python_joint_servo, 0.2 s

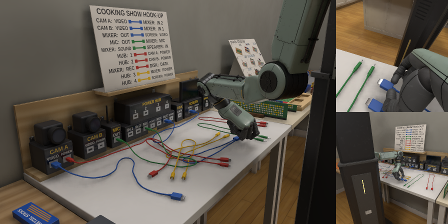R joints 84 5 80 -30 -110 164, -17 -362 26, -30 -24 -92, -44 89 -9, 5, tips 23 39 128, 24 72 131, 8 54 76, -14 51 67. Torso joints 812. Base. Camera 624 500 426, -33 -90 -27, -94 35 -1
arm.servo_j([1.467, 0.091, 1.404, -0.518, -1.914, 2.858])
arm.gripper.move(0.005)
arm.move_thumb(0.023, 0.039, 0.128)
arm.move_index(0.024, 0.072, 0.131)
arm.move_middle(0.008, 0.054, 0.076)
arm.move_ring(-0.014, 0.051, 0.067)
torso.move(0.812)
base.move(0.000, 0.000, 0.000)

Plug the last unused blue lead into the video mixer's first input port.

arm.servo_j([1.451, 0.077, 1.447, -0.544, -1.909, 2.791])
arm.gripper.move(0.000)
arm.move_thumb(0.026, 0.061, 0.116)
arm.move_index(0.029, 0.049, 0.116)
